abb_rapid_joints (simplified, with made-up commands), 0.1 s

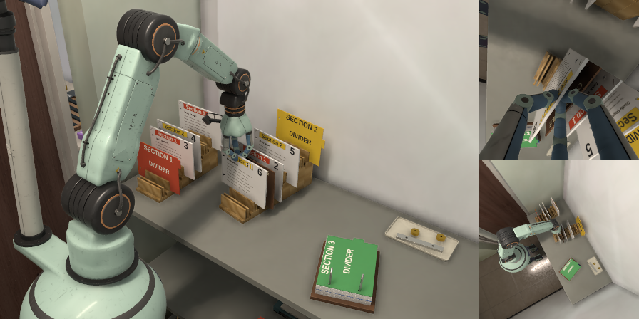R joints 0 19 105 -1 46 10, 480 -3 188, 6 -2 -100, 98 -16 7, 0, tips 0 -9 146, 6 6 144, -5 5 145. Torso joints 300. Base. Camera -505 -769 949, 67 52 -53, 61 -79 0
MoveAbsJ [-0.1,18.7,105.2,-1.2,46.3,10.3], v10, fine, tool0;
g_MoveTo 0.0;
Set_thumb [0.0,-8.6,145.6];
Set_index [5.7,5.5,144.5];
Set_middle [-4.9,5.5,144.7];
Set_torso [299.9];
Set_base [0.0,0.0,0.0];

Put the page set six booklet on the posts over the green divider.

MoveAbsJ [-0.1,16.2,102.4,-2.4,52.7,9.3], v300, fine, tool0;
g_MoveTo 36.8;
Set_thumb [0.0,20.4,124.5];
Set_index [-24.9,-15.6,113.8];
Set_middle [25.5,-15.7,113.5];
